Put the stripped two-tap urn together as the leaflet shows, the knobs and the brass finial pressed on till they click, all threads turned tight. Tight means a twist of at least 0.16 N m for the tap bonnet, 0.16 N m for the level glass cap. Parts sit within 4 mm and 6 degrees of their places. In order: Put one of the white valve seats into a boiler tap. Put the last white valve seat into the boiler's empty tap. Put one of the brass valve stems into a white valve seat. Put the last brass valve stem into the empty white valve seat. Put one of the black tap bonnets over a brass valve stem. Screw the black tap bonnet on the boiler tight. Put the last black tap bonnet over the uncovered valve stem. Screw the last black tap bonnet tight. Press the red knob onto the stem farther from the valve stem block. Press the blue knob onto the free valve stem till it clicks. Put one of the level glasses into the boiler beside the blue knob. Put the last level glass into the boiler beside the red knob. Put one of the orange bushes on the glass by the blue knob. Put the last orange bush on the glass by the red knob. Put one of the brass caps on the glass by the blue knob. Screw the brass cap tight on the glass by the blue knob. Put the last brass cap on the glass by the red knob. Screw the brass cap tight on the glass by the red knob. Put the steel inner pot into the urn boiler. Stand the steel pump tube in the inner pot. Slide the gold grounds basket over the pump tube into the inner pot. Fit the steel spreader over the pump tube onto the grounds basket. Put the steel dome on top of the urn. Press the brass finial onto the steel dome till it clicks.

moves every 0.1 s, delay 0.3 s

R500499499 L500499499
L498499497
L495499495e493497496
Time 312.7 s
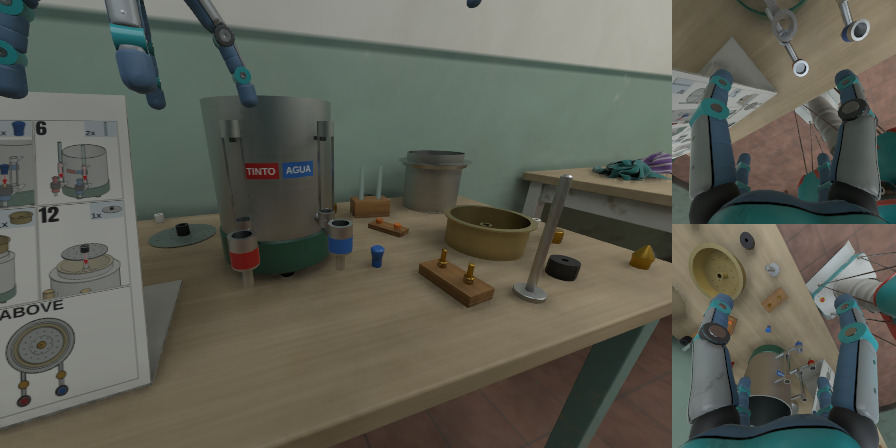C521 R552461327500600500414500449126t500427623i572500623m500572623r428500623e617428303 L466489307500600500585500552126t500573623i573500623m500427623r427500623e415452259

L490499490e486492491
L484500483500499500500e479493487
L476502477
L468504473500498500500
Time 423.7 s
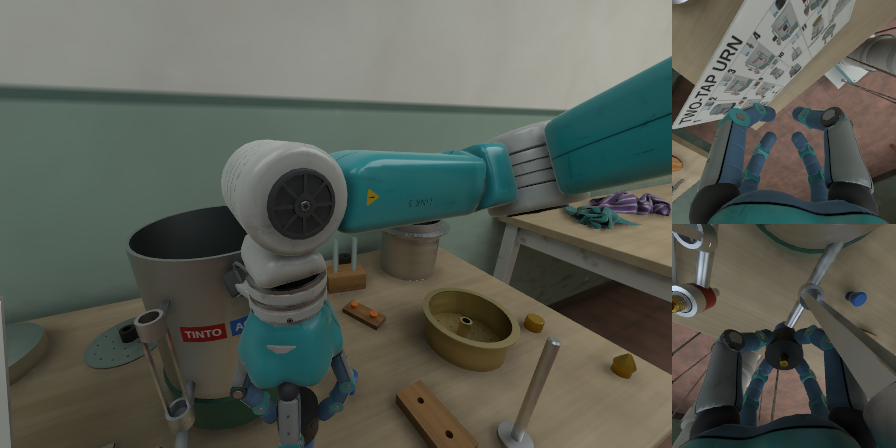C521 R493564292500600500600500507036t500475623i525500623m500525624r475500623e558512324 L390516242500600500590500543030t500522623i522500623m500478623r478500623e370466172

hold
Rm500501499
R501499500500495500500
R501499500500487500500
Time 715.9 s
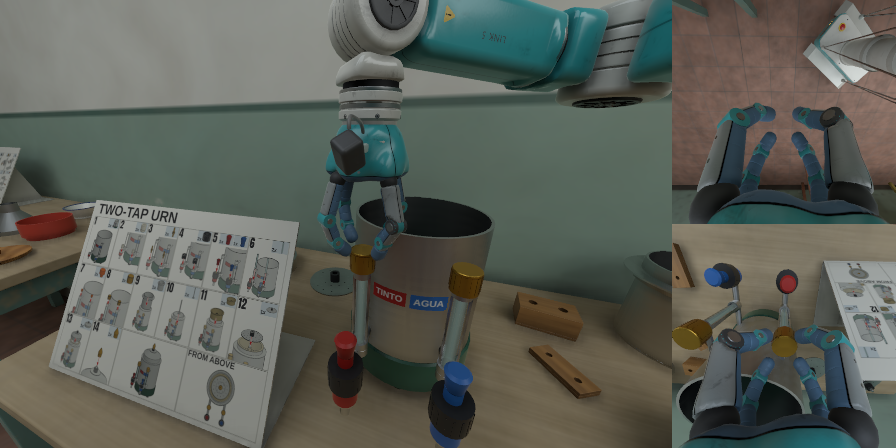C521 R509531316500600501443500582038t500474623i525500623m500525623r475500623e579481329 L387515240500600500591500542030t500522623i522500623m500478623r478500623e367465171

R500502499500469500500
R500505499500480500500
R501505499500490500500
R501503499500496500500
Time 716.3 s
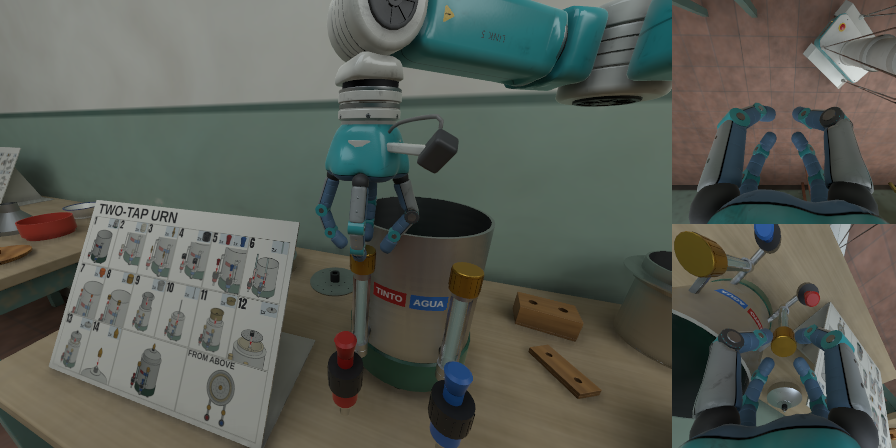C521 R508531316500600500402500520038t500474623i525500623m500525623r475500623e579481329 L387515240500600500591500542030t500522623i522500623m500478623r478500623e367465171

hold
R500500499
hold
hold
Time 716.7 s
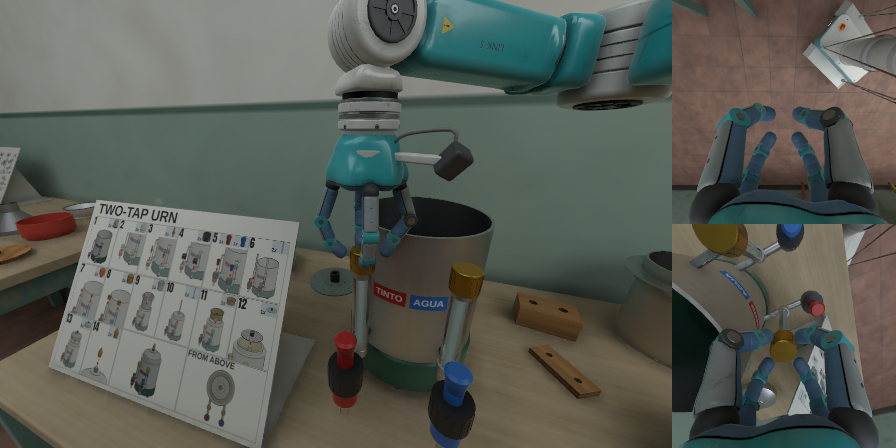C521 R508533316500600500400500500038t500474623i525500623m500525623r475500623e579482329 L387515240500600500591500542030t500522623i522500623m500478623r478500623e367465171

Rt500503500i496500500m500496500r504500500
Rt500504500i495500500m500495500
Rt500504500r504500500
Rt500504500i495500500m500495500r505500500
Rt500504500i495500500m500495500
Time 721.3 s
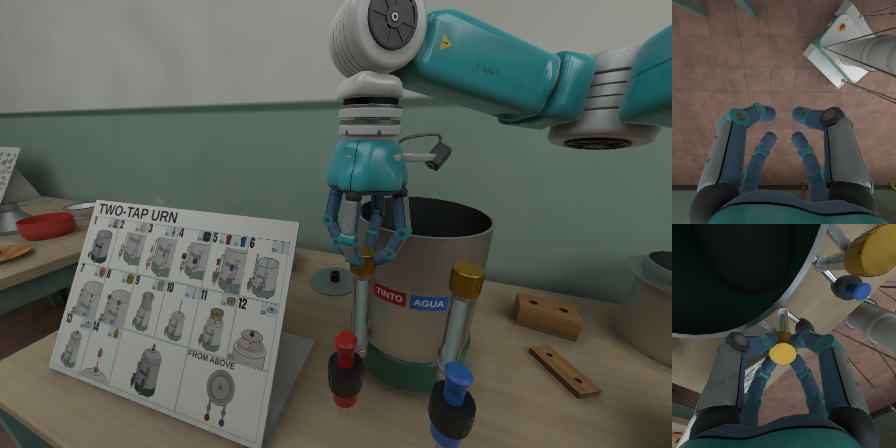C521 R509534315500600500445500416023t500481622i517500623m500518623r481500622e578493328 L387515240500600500591500542030t500522623i522500623m500478623r478500623e367465171

R500496500501511500500m499476486
Rm499476486
Rm499476486
R500496500500500501500m499476486
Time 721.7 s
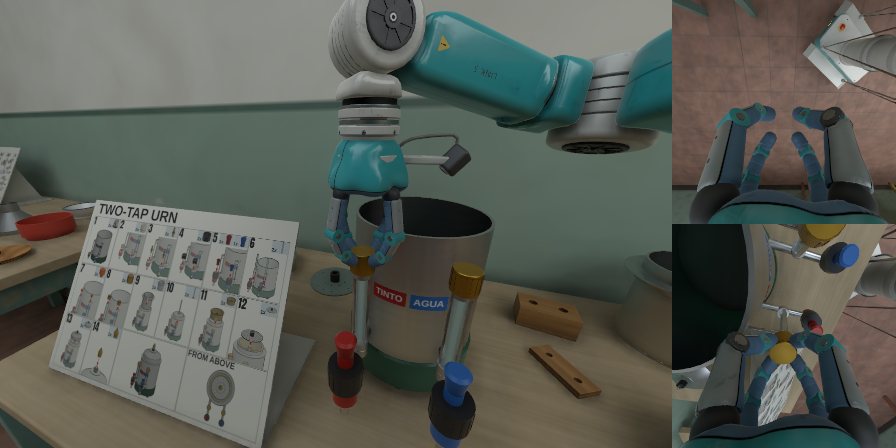C521 R508534315501600500418501443023t500481622i517500623m500518623r481500622e578494327 L387515240500600500591500542030t500522623i522500623m500478623r478500623e367465171

Rm499476486
Rm499476486
Rt500508496i487500494m499487494r513500494
Rt500499500i499500500m500499500r501500500
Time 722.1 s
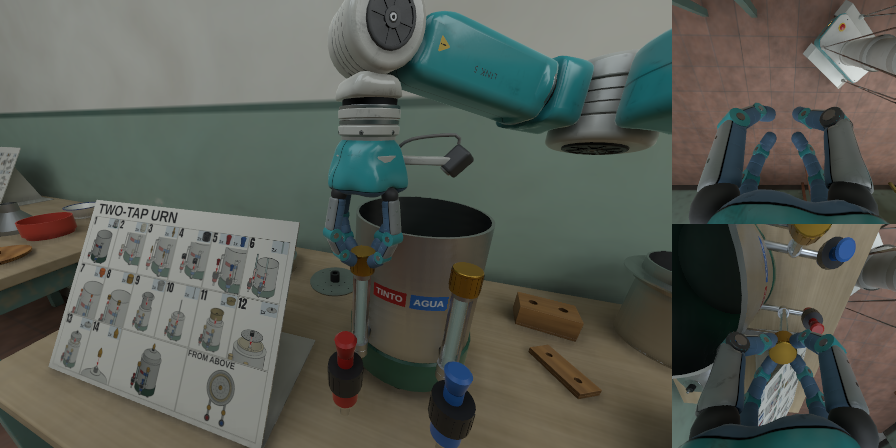C521 R508534315500600500416500445023t500481622i517500623m500518623r481500622e578494327 L387515240500600500591500542030t500522623i522500623m500478623r478500623e367465171

Rt500499500i501500500m500501500r499500500
Rt500498500i502500500m500502500r498500500
Rt500497499i503500499m500503499r497500499
hold
R501499500t500498500r498500500
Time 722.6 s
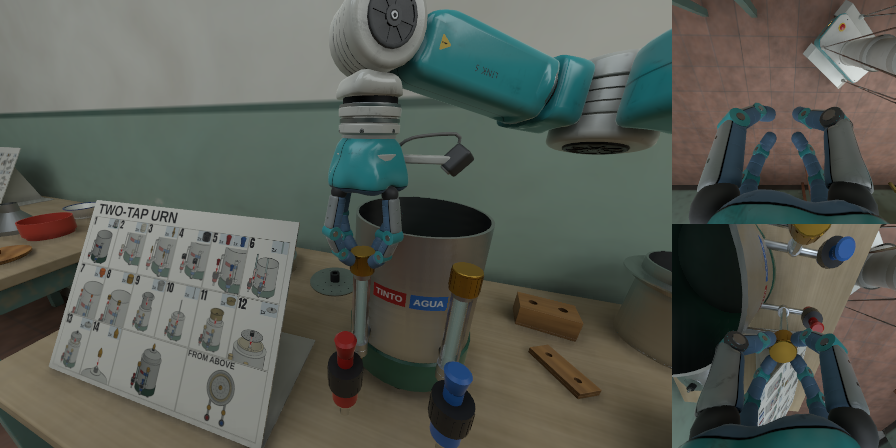C521 R508534316500600500417500445028t500479623i520500624m500520624r479500623e578494327 L387515240500600500591500542030t500522623i522500623m500478623r478500623e367465171

Rt500500501i502500500m500502500
R501496499500496500500i502500500m500503500e501493501
R501491499500490500500t500499500i502500500r499500500e500485502
R500490499500480500500t500499500i502500500e500483503
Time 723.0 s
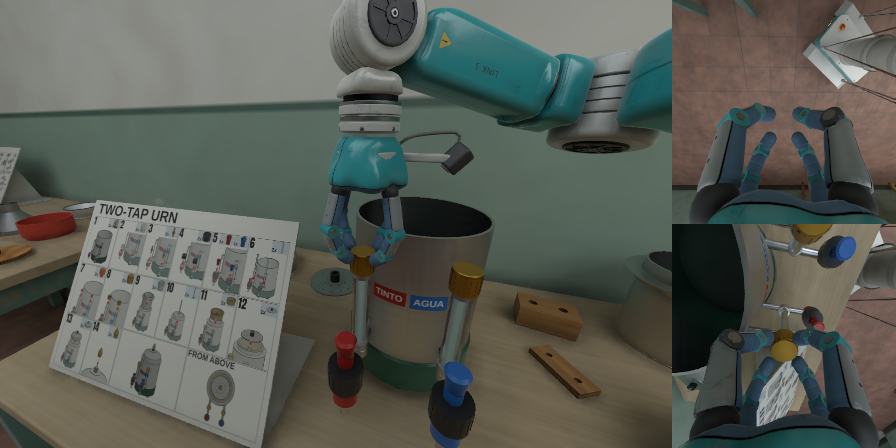C521 R508533316500600500417500445033t500476622i522500623m500522623r477500622e578494327 L387515240500600500591500542030t500522623i522500623m500478623r478500623e367465171

R500495499500468500500
R500498499500457500500t500499500
R501499499500448500500
R501499499500444500500
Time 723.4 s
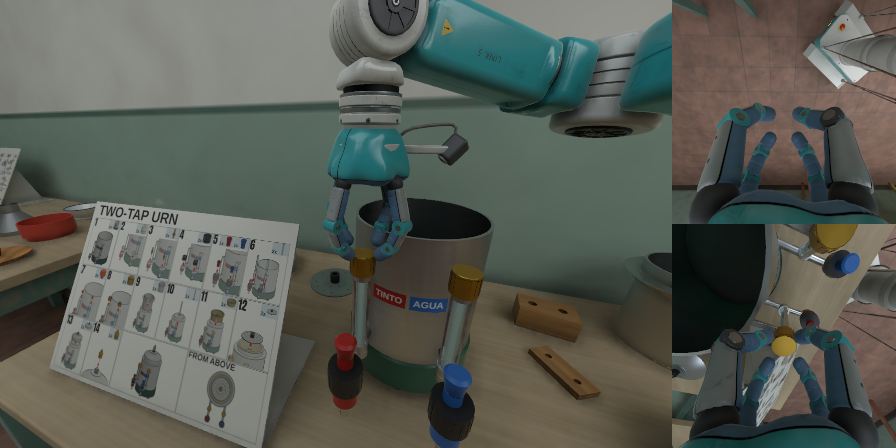C521 R508531316500600500431500427036t500476623i524500623m500525623r476500623e578489328 L387516240500600500591500542030t500522623i522500623m500478623r478500623e367466171

R501498499501443500500
R500498500501442500500
R500499500500442500500
R501499499500442500500
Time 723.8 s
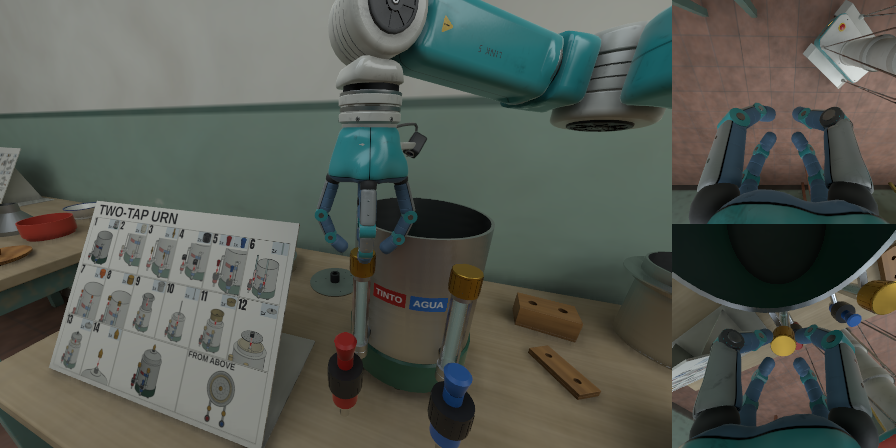C521 R508531316500600500504500400037t500475623i525500623m500525623r476500623e578488329 L387515240500600500591500542030t500522623i522500623m500478623r478500623e367466171

R501499499500443500500
R500499499500442500500
R500498500500442501500
R500498500500443501500
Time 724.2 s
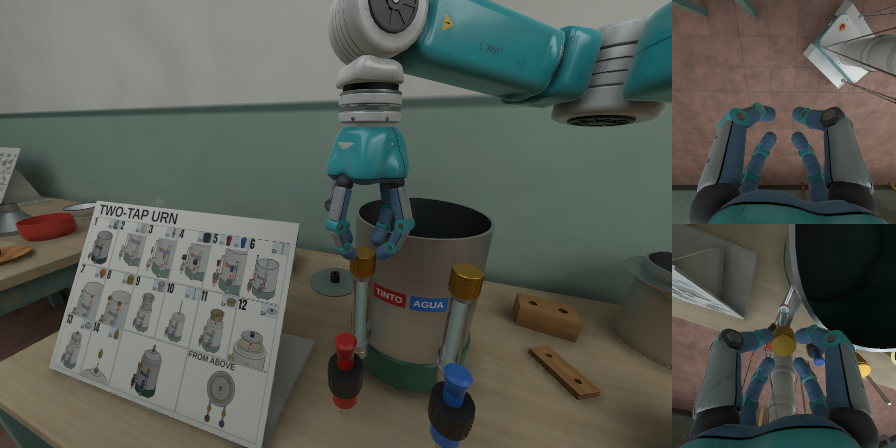C521 R509531316500600500579500439037t500475623i525500623m500525623r476500623e579486329 L387515240500600500591500542030t500522623i522500623m500478623r478500623e367466171

R501499499500443500500
R501499499500442500500
R500499499500442500500
R500499499500444500500
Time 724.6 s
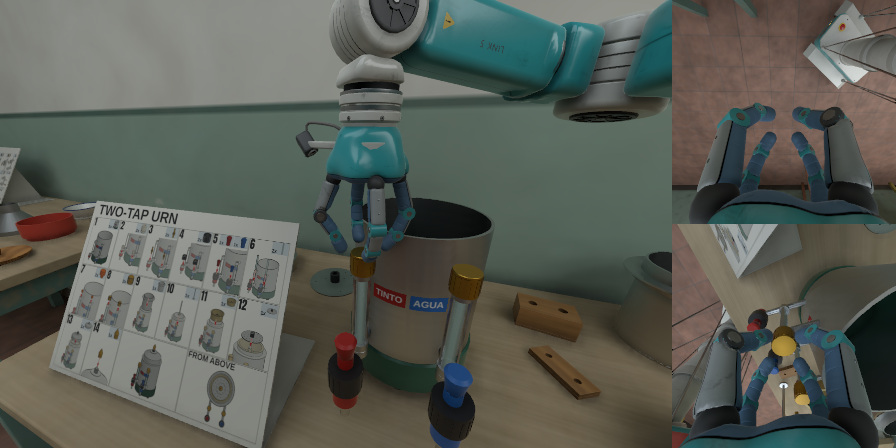C521 R508531316500600500598500522037t500475623i525500623m500525623r476500623e579485329 L387515240500600500591500542030t500522623i522500623m500478623r478500623e367466171

R500498500500446500500
R501500500500455500500
R501505499500471500500
R500506499500483500500
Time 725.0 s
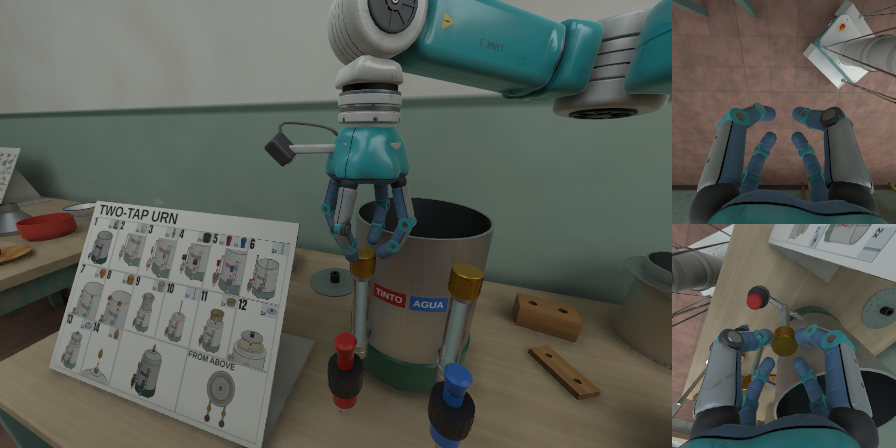C521 R508531316500600500546500589037t500475623i525500623m500525623r476500623e579484329 L387515240500600500591500542030t500522623i522500623m500478623r478500623e367466171

R500504499500490501500
R500502500500495501500
R501500500
hold
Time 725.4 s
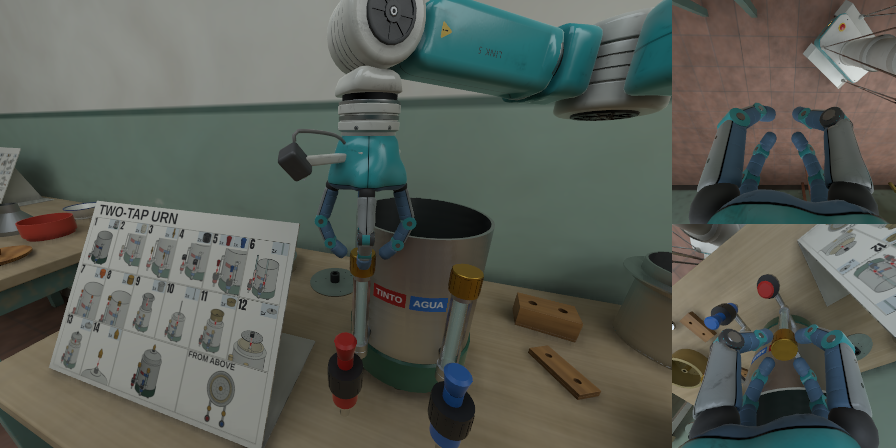C521 R508533316500600500508500600037t500475623i525500623m500525623r476500623e579485329 L387515240500600500591500542030t500522623i522500623m500478623r478500623e367466171

hold
Rt500503500i497500500m500497500r503500500
Rt500504500i496500500r504500500
Rt500504500i496500500m500496500
Rt500504500i496500500m500496500r504500500
Rt500504500i496500500m500496500r504500500
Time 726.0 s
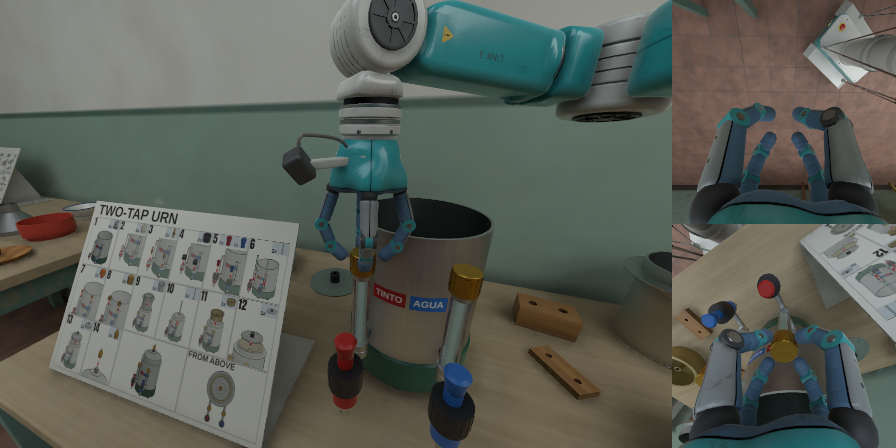C521 R509534316500600500505500600036t500475623i525500623m500524623r476500623e579485329 L387515240500600500591500542030t500522623i522500623m500478623r478500623e367466171

Rt500502500i495500500m500496500r504500500
Rt500503499i495500499m500496499r504500499
Rt500510495i486500493m500487493r514500493
Rt500516492i477500487m500478488r522500487
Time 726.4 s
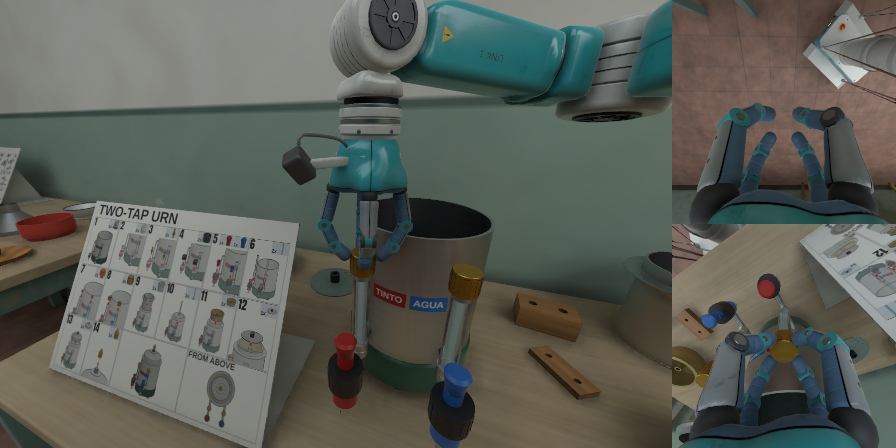C521 R509534316500600500505500600027t500480623i520500624m500520623r480500623e579485329 L387515240500600500591500542030t500522623i522500623m500478623r478500623e367466171

Rt500517490i475500485m500476486r524500485
Rt500517491m500477487r523500486
Rt500516491r523500487
R500498499500502500500
R500498499500511500500
R500498499500522500500
R500498499500534500500
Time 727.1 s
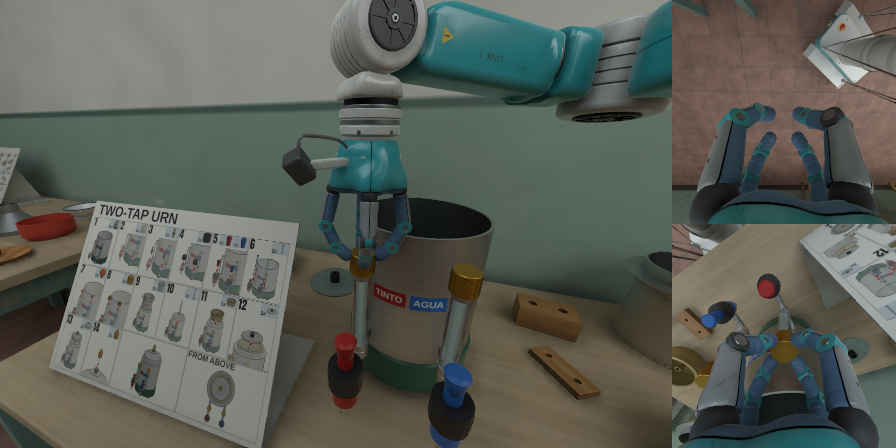C521 R509534316500600500505500600024t500482622i519500623m500519622r482500622e579485329 L387515240500600500591500542030t500522623i522500623m500478623r478500623e367466171

R500498499500542500500
R500498499500545500500
R500498499500547500500
R500498499500547500500
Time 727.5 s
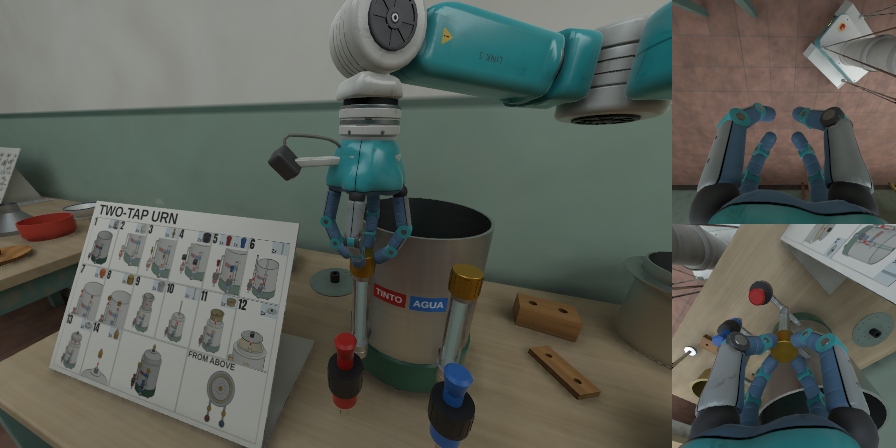C521 R508534316500600500551500586024t500482622i519500623m500519622r482500622e579486329 L387515240500600500591500542030t500522623i522500623m500478623r478500623e367466171

R500498500500546500500
R501498500500546500500
R501498499500546500500
R500498499500547499500
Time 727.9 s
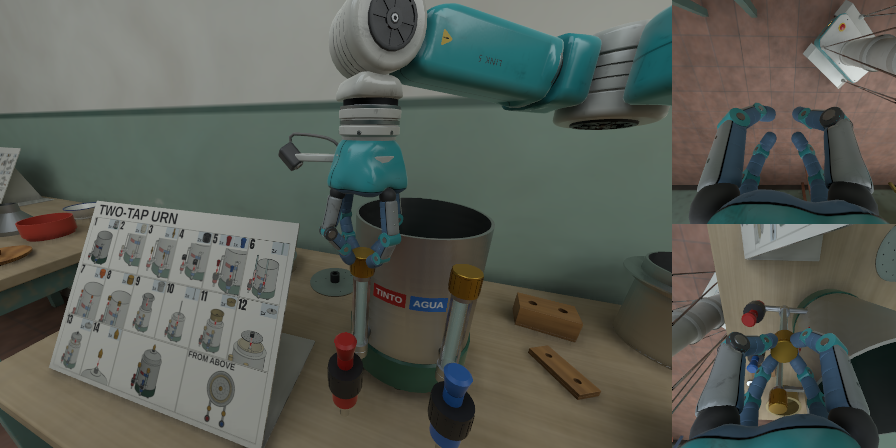C521 R508534316500600500595500532024t500482622i519500623m500519622r482500622e579488328 L387515240500600500591500542030t500522623i522500623m500478623r478500623e367466171

R501498500500547500500
R501498500500547500500
R501498499500547500500
R501498499500546500500
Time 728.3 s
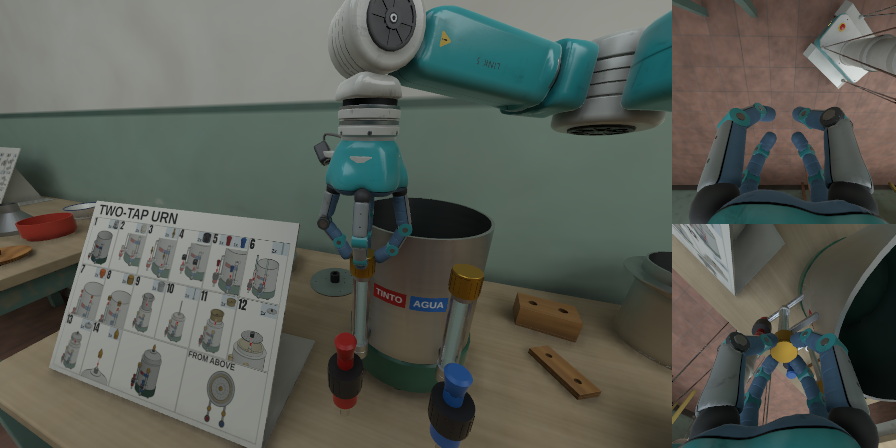C520 R505533319500600500596500471024t500482622i519500623m500519622r482500622e575487332 L384514243500600500590500543030t500522623i522500623m500478623r478500623e364464173

R501497499500541500500
R501497499500532500500
R500498499500523500500
R500498499500516500500
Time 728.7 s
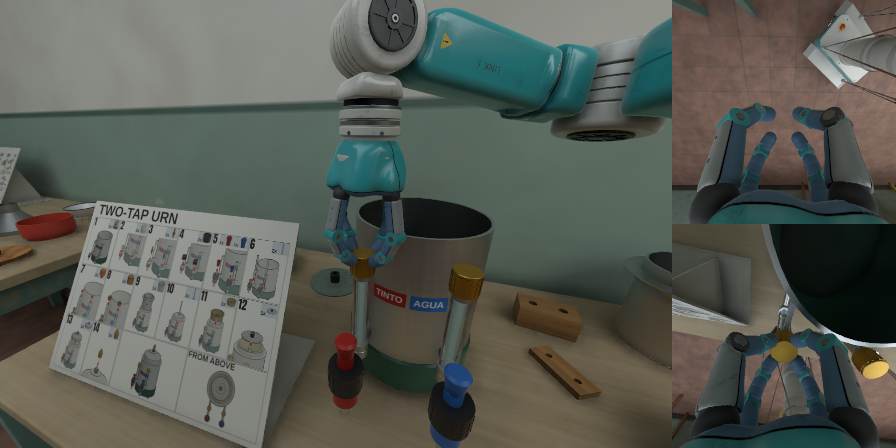C521 R508534316500600500554500416024t500482622i519500622m500519622r482500622e579490328 L387515240500600500591500542030t500522623i522500623m500478623r478500623e367466171

R501497499500513500500
R501497499500512500500
R500498499500511500500
R500498499500507500500
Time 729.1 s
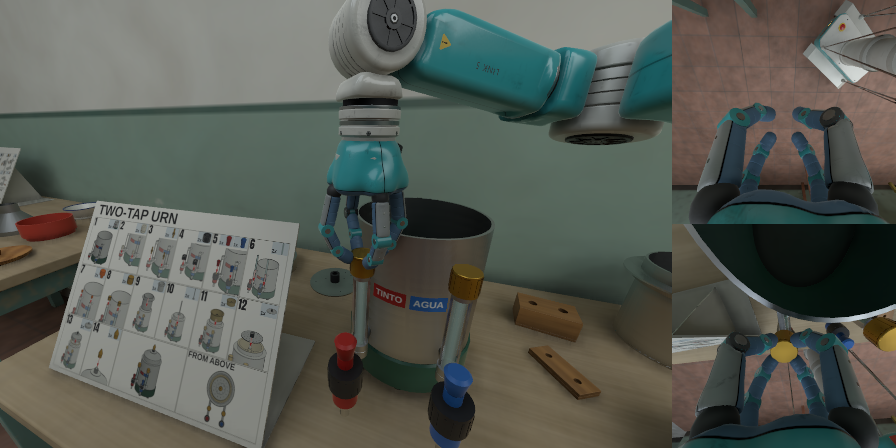C521 R508534316500600501524500403024t500482622i519500622m500519622r482500622e578491328 L387515240500600500591500542030t500522623i522500623m500478623r478500623e367466171

R501497499500505500500
R501497499500505500500
R501498499500505500500
R501497499500504500500
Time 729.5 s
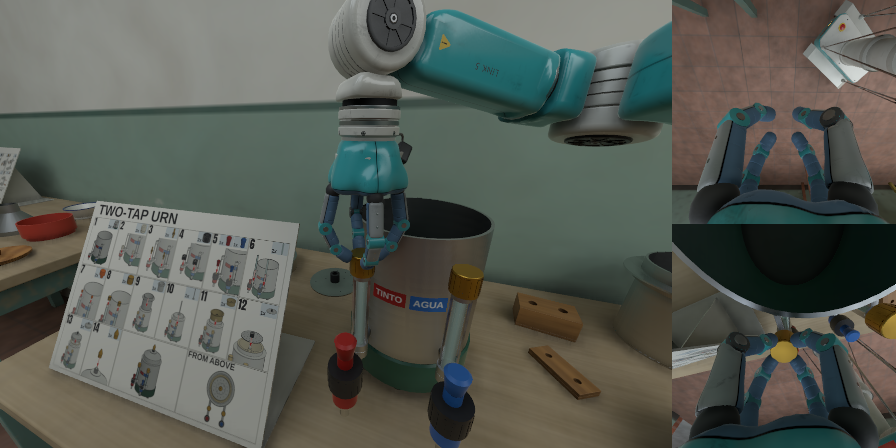C520 R505533319500600500512500401024t500481622i519500622m500519622r482500622e575490332 L384514243500600500590500543030t500522623i522500623m500478623r478500623e364464173

R500497499500504500500
R500498499500505500500
R501497499500505500500
R501497499500505500500
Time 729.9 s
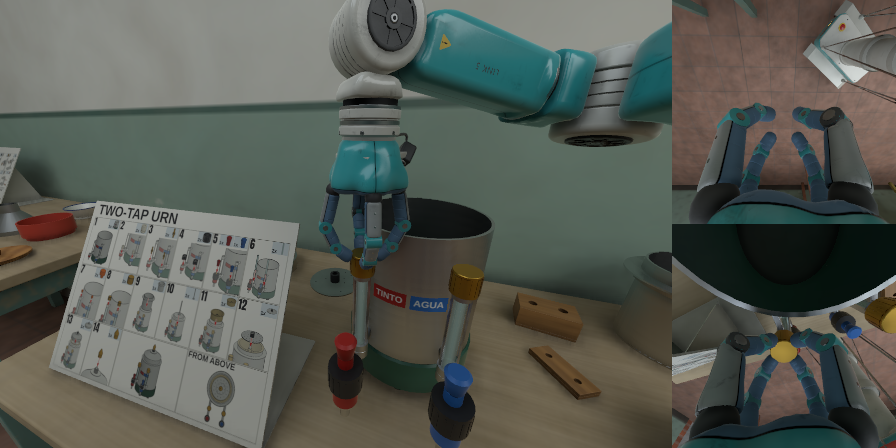C521 R508534316500600500506500400024t500481622i519500622m500519622r481500622e578492328 L387515240500600500591500542030t500522623i522500623m500478623r478500623e367466171

R500498499500505500500
R501497499500505500500
R501497499500505500500
R500498499500505500500
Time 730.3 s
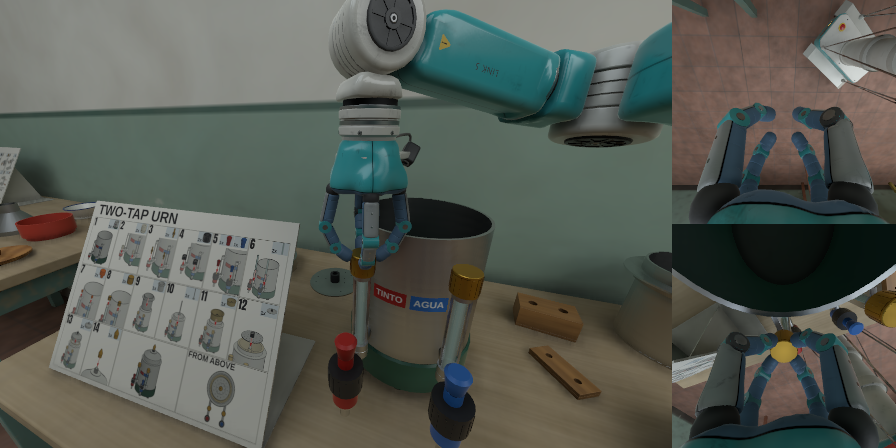C520 R505533319500600500501500400024t500481622i519500622m500519622r481500622e575491331 L384514243500600500590500543030t500522623i522500623m500478623r478500623e364464173

R500497499500505500500
R501497499500505500500
R501498499500505500500
R500498499500499500500
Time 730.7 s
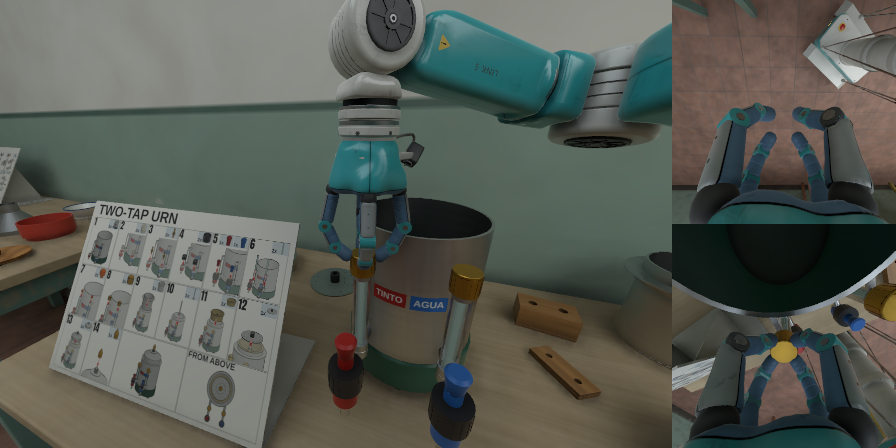C520 R505533319500600500494500400024t500481622i519500622m500519622r481500622e575491331 L384514243500600500590500543030t500522623i522500623m500478623r478500623e364464173

hold
hold
hold
hold
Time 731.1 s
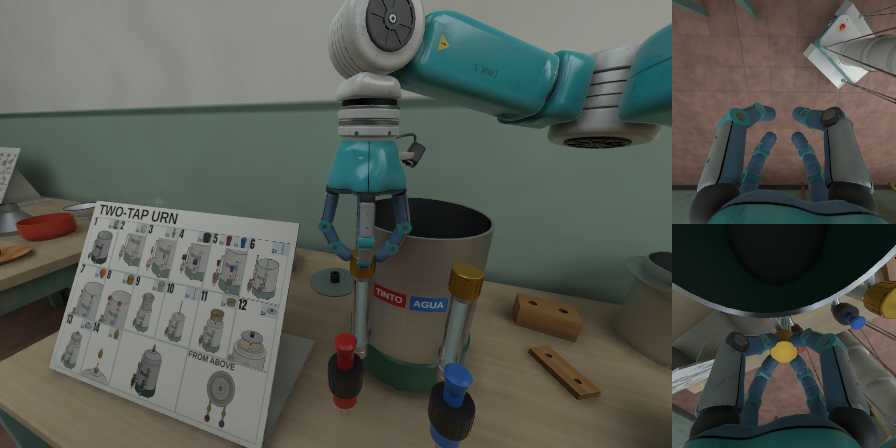C521 R508534316501600500493500400024t500481622i519500622m500519622r481500622e578492328 L387515240500600500591500542030t500522623i522500623m500478623r478500623e367466171

Rt500510496i485500493m500486493r515500493
Rt500502499i497500499m500497499r503500499
Rt500499500i501500500m500501500r499500500
Rt500498500i502500500m500502500r498500500
Rt500497500i503500500m500503500r497500500
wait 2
Rt500499500i502500500m500502500r498500500
Rt500499500r498500500
Rt500498500m500502500r498500500
Ri501500500
Rr499500500
